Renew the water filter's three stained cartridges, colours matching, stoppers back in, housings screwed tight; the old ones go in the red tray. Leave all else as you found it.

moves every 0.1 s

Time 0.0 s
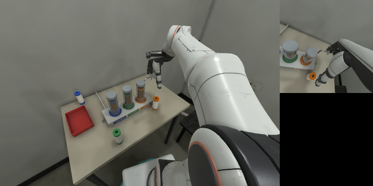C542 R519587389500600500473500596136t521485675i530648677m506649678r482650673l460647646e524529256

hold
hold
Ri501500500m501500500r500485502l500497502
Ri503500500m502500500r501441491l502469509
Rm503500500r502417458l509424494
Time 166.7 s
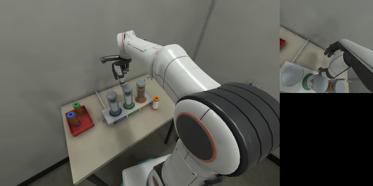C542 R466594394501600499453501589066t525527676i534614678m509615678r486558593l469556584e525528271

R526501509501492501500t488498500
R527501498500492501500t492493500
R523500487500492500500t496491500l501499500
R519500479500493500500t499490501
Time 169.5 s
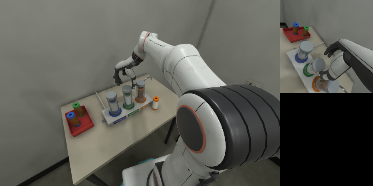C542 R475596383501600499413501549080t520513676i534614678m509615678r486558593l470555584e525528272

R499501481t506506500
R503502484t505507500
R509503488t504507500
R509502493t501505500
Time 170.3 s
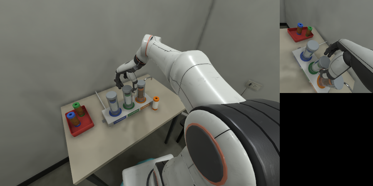C542 R477597377500600499413501550074t521519676i534614678m509615678r486558593l470555584e526528264

Rt500505500i500495500m500495500
Rt500505500i500495500
Rt500504500i500495500m500495500
Rt500504500i500495500m500496500
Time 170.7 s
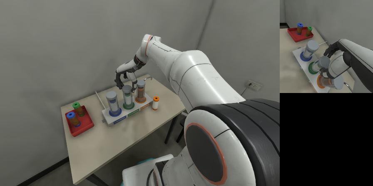C542 R477597377500600499413501550063t522524676i534609678m509609678r486558593l470555584e526528264

Ri500495500m500496500
Rt500503500i500495500m500496500
Rt500503500i500499500m500496500
Rt500504500m500501500
Rt500506499i499495499m500497499
Rt501521496i498487498m500490497r500500497l500501497
Rt502534491i498480496m499482495r500500496l501501496
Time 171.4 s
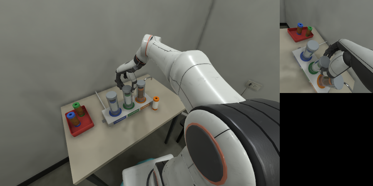C542 R477597377500600499413501550054t522529676i534604678m509605677r486558593l470555584e526528264

R501499500500502500500t503538489i498479495m499482494r500500496
R501499500500511500500t503539489i498478495m499481494r500500496l501501496
R501499500500521500500r500500496
R501499500501525500500r500501496l500501497
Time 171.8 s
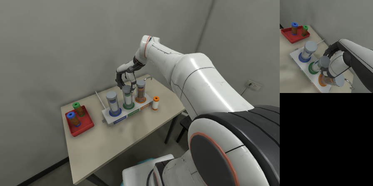C542 R477597377500600498423501563051t521530676i535603678m508603677r486558587l470557578e527528261

R501499500501526500500r500501496l500501497
R501500500501526499500
R501500499500526499500r499501496l500501497
R501500499500526500500
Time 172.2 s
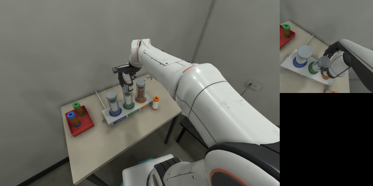C542 R477597377500600499449501586051t521530676i535603678m508603677r486558583l470558575e531529254

R501500500500526500500
R501500499500527499500r500502498l500501498
R501500499500528499500
R501500500500530499500
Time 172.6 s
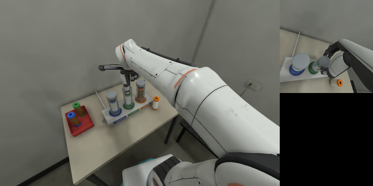C542 R477597377499600499492501600051t521530676i535603678m508603677r486560580l469560572e534529254

R501500500500533499500
R501500500500536499500
R501500500500538499500
R501500500499539499500
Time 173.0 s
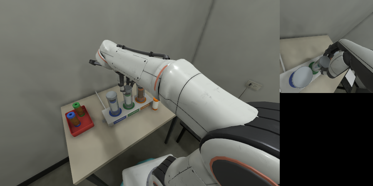C542 R477597377498600500544501590051t521530676i535603678m508603677r486561580l469560572e530528263

R501500500499540499500
R501500500499539499500
R502500500499540499500
R502500500499538499500t507539489i496479495
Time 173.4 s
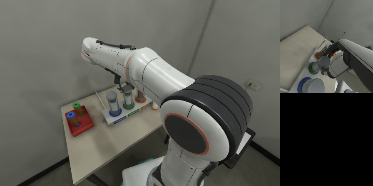C542 R477597377499600501587501549051t515530676i536601678m508603677r486561580l469560572e519528277

R502500499499530499500
R503500497498523500500t519539489m499480494
R502499498500497500500t526539490m499479494
hold
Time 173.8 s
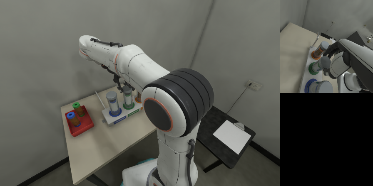C542 R477597377499600502597500524049t507531675i536600678m508603677r486561580l469560572e514530283

Rt524539489i495479494
R500499503
R500499503500502500500
Rt517533492i496482496m500486496
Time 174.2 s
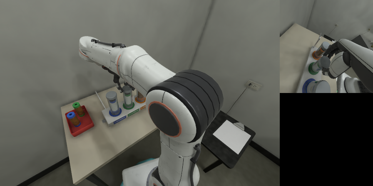C542 R477597377499600502594500533050t512531676i535602678m508602678r486561580l469560572e515529282

R500498503499502500500t508512499i498493499m500494499
R500498503498501500500t500499500i500501500m500501500
R500498503498501500500t501499500i500501500
Rt501499500i500502500m500501500
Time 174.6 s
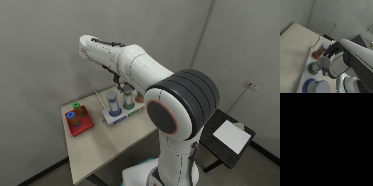C542 R477597377499600500595500532054t511528676i535603678m508604678r486561580l469560572e514530283

Rt501499500i500502500m500501500
R501498500t502495500i500504500m500504500r500499501l500499501
R501492500500497500500t507490500i499509499m501511499r500500505l501498505
R501485500500494500500t508490500i499509499m501512499r500498505l500498504
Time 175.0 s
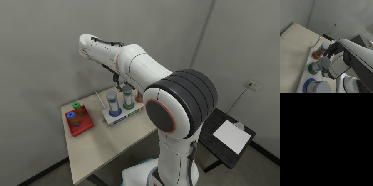C542 R477596378500600500595500532062t513524676i535607678m508608678r486560580l469559573e514530283

R502483500500489500500t506495501i499506500m501506500r500498510l501498507
R502485500500484500500m500499500r500498507l500499505
R505488501500483501500t502501500r500499506l500500504
R508490504500483501500t501501500r500500503l501500502
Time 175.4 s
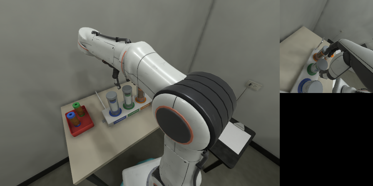C542 R477589378500600500586501552076t520517677i534615678m509615678r486557591l469557581e518529278

R510492506500482500500t501501500r500500503l501500502
R511494506501482500500l501500502
R512496506501483501500l500499502
R512497506501483501500
